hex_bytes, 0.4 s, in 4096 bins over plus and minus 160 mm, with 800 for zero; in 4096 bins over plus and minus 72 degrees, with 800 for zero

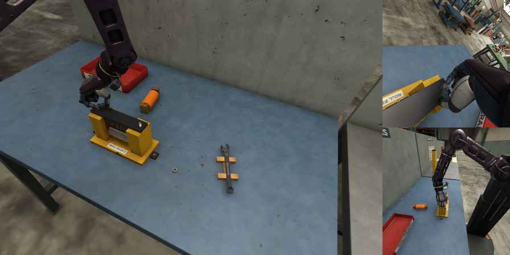R -255 451 497, 0 100 0, -100 0 -4, 3, tips 14 28 90, 15 51 92, 5 36 62, -8 34 56, -18 33 50. Base. Camera 573, 4 72 69, 100 -5 0

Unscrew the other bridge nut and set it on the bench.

8108118067FD7F942CFFF80E83B7E58107D77E18017F87DD8017F97EE7FD8017EE800800800
